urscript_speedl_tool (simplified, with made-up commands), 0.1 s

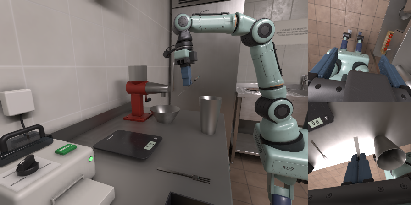R 133 62 632, 12 99 -11, 52 3 85, 5. L 498 -39 291, 0 100 0, -93 0 38, 94. Camera 1194, 0 22 98, 100 1 0

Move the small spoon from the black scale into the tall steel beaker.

right: speedl(in_tool([-0.132, 0.176, 0.040, -0.03, -0.71, 0.16]), a=5)
right: rq_move(255)
left: speedl(in_tool([0.000, 0.000, 0.000, 0.00, 0.00, 0.00]), a=5)
left: rq_move(0)
